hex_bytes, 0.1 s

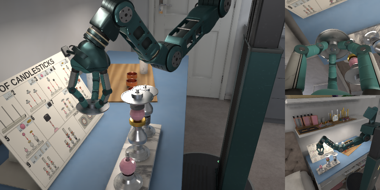R -132 304 570, -5 100 -4, 88 6 46, 25, tips 0 -20 152, 19 11 152, -18 10 152. Base. Camera 1285, 0 45 89, 100 -1 0

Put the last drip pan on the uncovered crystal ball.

6DE83B8157E77F3798ED6800800800800800800800800800800800800
